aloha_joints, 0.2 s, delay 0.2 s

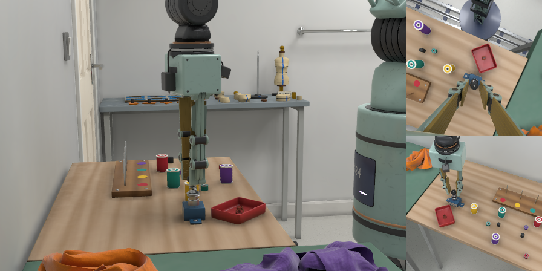R joints -17 34 131 0 15 2, 574 164 102, 0 0 -100, -25 97 0, 35. Torso joints 144. Camera 683 1279 389, -11 -98 -19, -99 12 -1
[-0.292, 0.600, 2.284, 0.006, 0.254, 0.030, 0.20, 0.144]

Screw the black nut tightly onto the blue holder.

[-0.293, 0.601, 2.282, -0.001, 0.259, -0.604, 0.20, 0.144]
